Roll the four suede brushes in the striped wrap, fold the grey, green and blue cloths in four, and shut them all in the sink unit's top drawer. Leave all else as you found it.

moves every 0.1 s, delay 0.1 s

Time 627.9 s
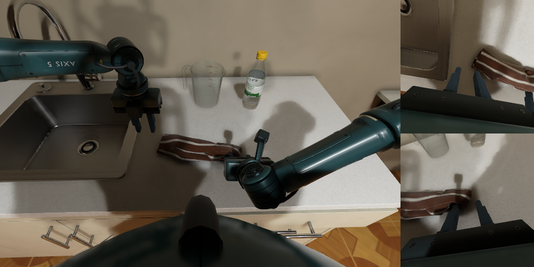C548 R531620334500567575600500500039e595546308 L463603347499600500600501500030e405531304 E500548

R500504506e498499501
R500504506e498496502
R500503506e499498501
R500502504
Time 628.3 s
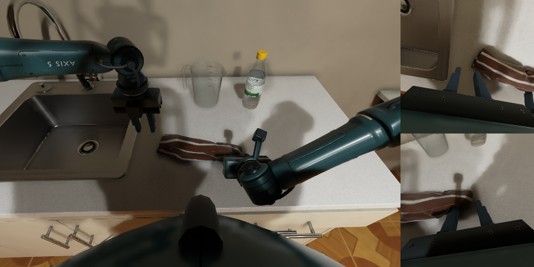C548 R531621337500567575600500500039e594546309 L463603347499600500600501500030e405531304 E500548

R500501502
R500500501
hold
R500500500500500500495
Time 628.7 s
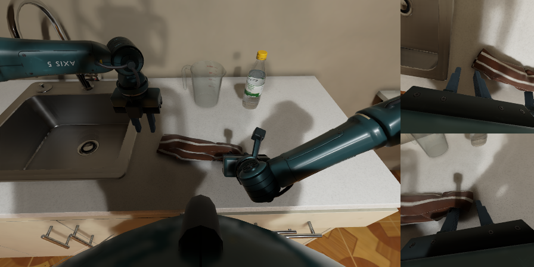C548 R531622338500567575600500500039e594546309 L463603347500600500600500500030e405531304 E500548

hold
R501500500
hold
hold
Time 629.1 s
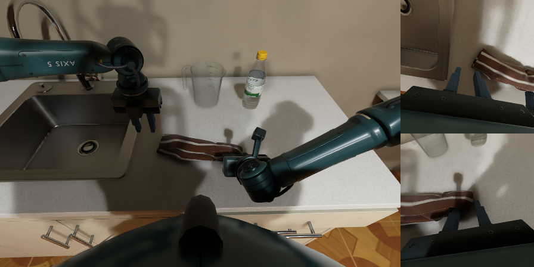C548 R531622338500567575600500500034e594546309 L463603347499600500600501500030e405531304 E500548

R500500500500500500495
hold
R500500500500500500495
hold
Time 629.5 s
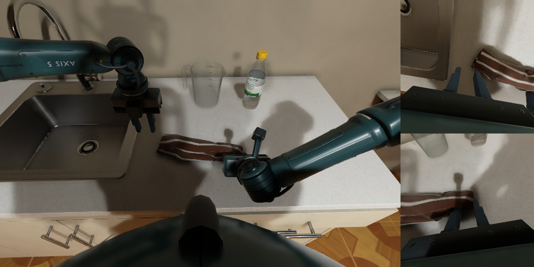C548 R531622338500567575600500500024e594546309 L463603347500600500600500500030e405531304 E500548

R500500500500500500495
hold
R500500500500500500495
hold
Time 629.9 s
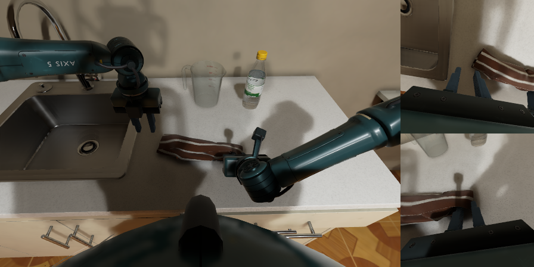C548 R531622338500567575600500500014e594546309 L463603347500600500600500500030e405531304 E500548

R500500500500500500497
hold
R500500500500500500497
hold
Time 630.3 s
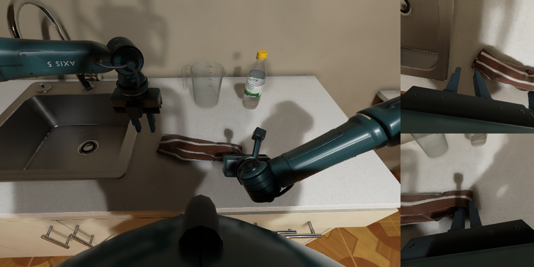C548 R531622338500567575600500500006e594546309 L463603347499600500600501500030e405531304 E500548

R500500500500500500497
hold
hold
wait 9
R501497500499500500500
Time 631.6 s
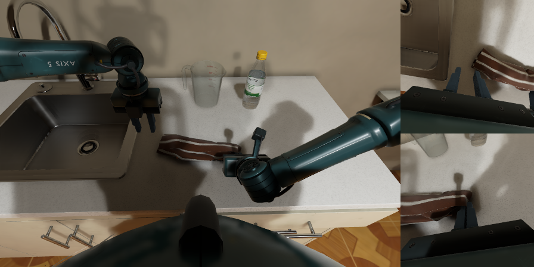C548 R531622338500567575600500500002e594546309 L463603347499600500600501500030e405531304 E500548

R501494500498500500500
R500492500497500500500
R500491500497500500500
R501490501497500500500
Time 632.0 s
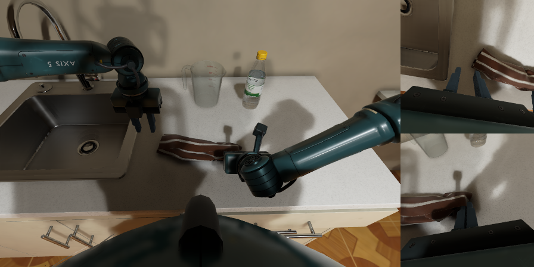C548 R531618338500569572600500500002e596543308 L463603347500600500600500500030e405531304 E500548

R501489500496500500500e504487499
R501489500496500500500e504485498
R501490501496500500500
R501490502496500500500
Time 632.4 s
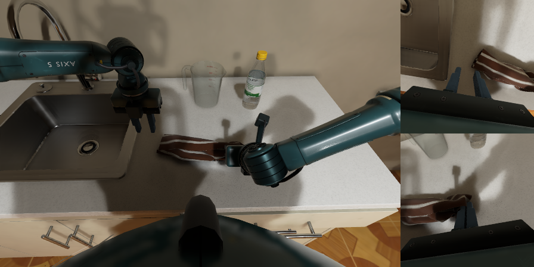C548 R532614338500574568600500500002e598537307 L463603347499600500600501500030e405531304 E500548

R500490502496500500500
R500491503495500500500
R500491506494500500500
R500491507494500500500
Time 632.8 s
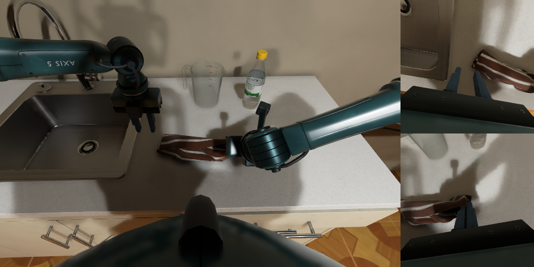C548 R532610339500579562600500500002e599533306 L463603347500600500600500500030e405531304 E500548

R500491507495500500500
R500493507495500500500
R500493507495500501500e500489498
R500494505496500500500
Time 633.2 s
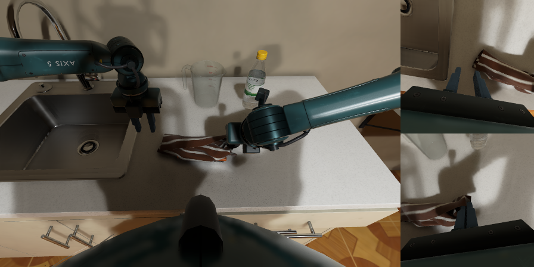C548 R532606343500584555600500500002e600528305 L463603347499600500600501500030e405531304 E500548

R500495504498500500500
R499497502499500500500
hold
hold
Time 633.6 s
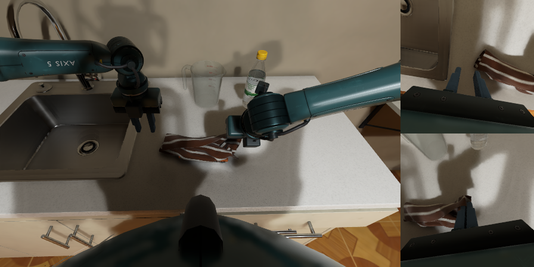C548 R531605344500585553600500500002e600527305 L463603347500600500600500500030e405531304 E500548

hold
hold
hold
hold
hold
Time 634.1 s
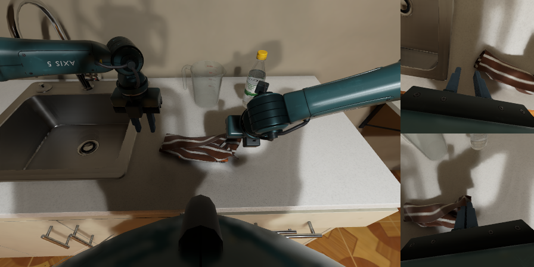C548 R531605344500585553600500500002e600527305 L463603347500600500600500500030e405531304 E500548

hold
hold
hold
hold
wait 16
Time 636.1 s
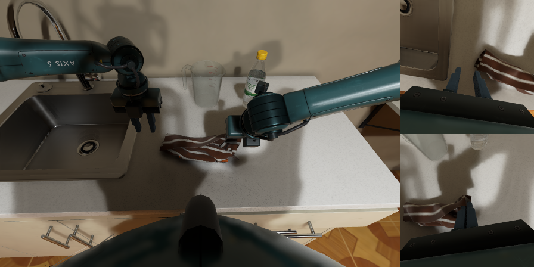C548 R532605344500585553600500500002e600527305 L463603347500600500600500500030e405531304 E500548

hold
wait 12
R499498502499500500500 L500500498502502500500
R498496504498500500500 L500500496504504500500
R496495504497500500500 L501500494504506500500
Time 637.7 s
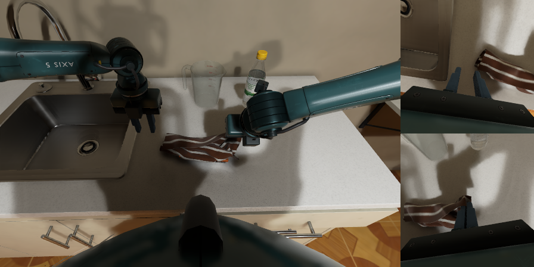C548 R531604345500586551600500500002e599526305 L463603346499600504600501496030e404531303 E500548

R495493505496500500500 L501500493505508500500
R495493507495500500500 L501500492506508501500
R495493507495500500500 L501500491507508501500
R495494507496500500500 L502500491507509501500
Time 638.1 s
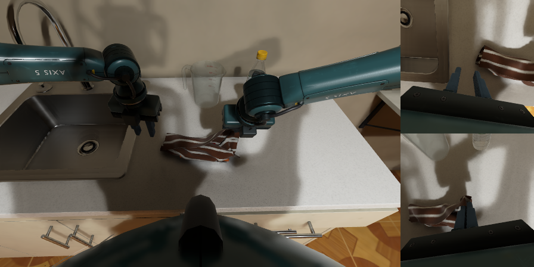C548 R529601347500589546600500500002e597524306 L463603343499599512599503485030e401530301 E500548

R496495508496500500500 L502500491507509501500
R496497508496500500500 L502500492507508501500e494495495
R496499508496500501500 L502500492507507501503
R497500509495500501500 L502501492507507501500
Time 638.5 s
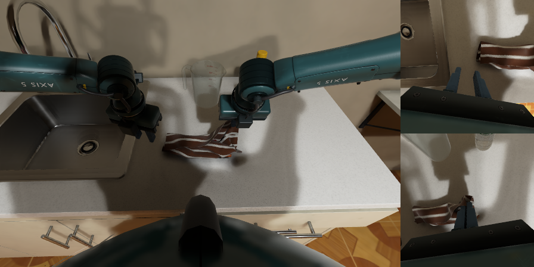C548 R527600351500592540600500500002e595524307 L464603339500597523596507473030e398529299 E500548

R497500510495500500500 L502502492507507502500
R497501511495500500500 L503502492507507502500
R497501511496500500500 L504502491508507502500
R497500511496500500500 L504503491508506503500
